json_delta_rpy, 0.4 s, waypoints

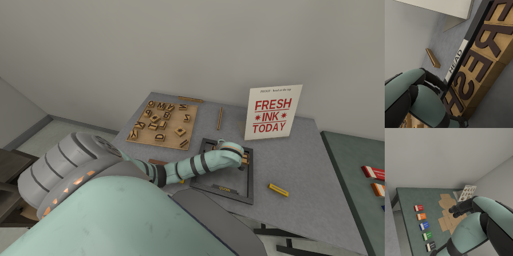R 398 -305 1459, 0 0 -100, 77 -64 0, 81, tips 13 -10 103, 18 89 104, 3 90 105. L 378 137 905, -11 32 -94, -94 -33 0, 30, tips 12 -10 104, 13 -68 105, 5 -38 53. Base. Head 35 50. Camera 72 44 1473, 50 37 -78, 58 -81 -2

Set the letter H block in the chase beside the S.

{"left": {"position": {"x": 0.0, "y": 0.0, "z": 0.1}, "grip": 0.44, "thumb": {"thumb_x": -0.1, "thumb_y": 2.8, "thumb_z": 0.1}, "index": {"index_x": -0.1, "index_y": -2.7, "index_z": 0.1}, "middle": {"middle_x": 0.0, "middle_y": 0.0, "middle_z": -0.1}}, "head": {"pan": -0.1, "tilt": -0.1}}
